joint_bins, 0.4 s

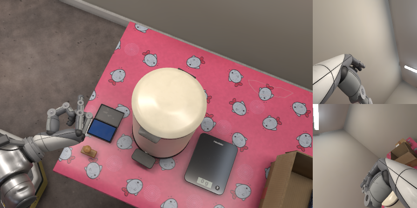R joints -28 34 86 137 -115 60 -87, 293 -594 618, 99 10 -2, 10 -99 2, 0, tips 22 48 87, 19 52 135, 6 47 80, -11 43 71. L joints 49 25 -14 125 37 -43 104, 614 23 768, 4 -98 17, -95 -9 -30, 104, tips 9 10 133, 25 -112 135, 7 -113 135, -11 -113 131. Torso joints 841. Camera 68 -841 1451, 33 8 -94, 38 -92 6

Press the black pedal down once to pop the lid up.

114 93 95 119 105 83 55 0 128 128 128 128 128 128 128 128 128 128 128 128 128 128 128 128 128 128 128 255 128 128 128 128 128 128 128 128 128 128 128 128 128
